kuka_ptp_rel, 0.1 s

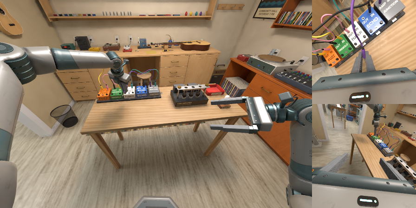R joints 16 43 20 133 -77 87 -28, 460 -249 239, 35 84 -42, 94 -32 13, 128. L joints 108 33 -116 85 89 -64 30, 774 243 147, 34 4 -94, -34 -92 -17, 13. Torso joints 668. Camera 138 1 580, 75 2 -67, 2 -100 0

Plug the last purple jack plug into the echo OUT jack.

L: PTP_REL {A1 -0.80, A2 -0.31, A3 -0.07, A4 1.90, A5 -9.61, A6 2.11, A7 10.20}
L: GRIP(0.4)
